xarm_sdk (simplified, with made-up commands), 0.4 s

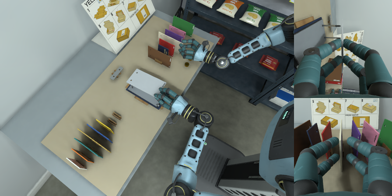R 576 -314 921, 100 -2 -9, -2 -100 -1, 13, tips 19 -14 130, 19 15 131, -19 14 131, -19 -15 131. L 529 11 962, 99 -10 -10, 10 -1 99, 0, tips 19 5 130, 19 -8 130, -19 -7 130, -19 5 131. Base. Camera 386 323 1674, 23 -34 -91, -84 -54 -1
right.set_servo_cartesian([576.1, -314.0, 920.8, -175.9, -85.0, -5.0])
right.set_gripper_position(99)
right.move_thumb(18.6, -14.4, 130.4)
right.move_index(18.6, 14.9, 130.8)
right.move_middle(-18.6, 14.5, 130.8)
right.move_ring(-18.6, -14.8, 130.6)
left.set_servo_cartesian([528.6, 10.7, 961.6, 95.8, 0.0, 84.4])
left.set_gripper_position(0)
left.move_thumb(18.6, 5.1, 130.1)
left.move_index(18.6, -7.7, 130.4)
left.move_middle(-18.6, -7.4, 130.4)
left.move_ring(-18.6, 5.3, 130.9)
base.move(0.0, 0.0, 0.0)

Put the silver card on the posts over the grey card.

right.set_servo_cartesian([575.4, -312.3, 920.7, -175.8, -85.0, -5.1])
right.set_gripper_position(98)
right.move_index(18.6, 14.6, 130.7)
right.move_middle(-18.6, 15.1, 130.7)
right.move_ring(-18.6, -15.1, 130.5)
left.set_servo_cartesian([528.6, 13.2, 962.0, 95.8, 0.0, 84.4])
left.set_gripper_position(1)
left.move_thumb(18.6, -19.8, 114.2)
left.move_index(18.6, 28.9, 101.6)
left.move_middle(-18.6, 28.6, 101.5)
left.move_ring(-18.6, -30.7, 100.8)
base.move(0.1, -0.1, 0.0)
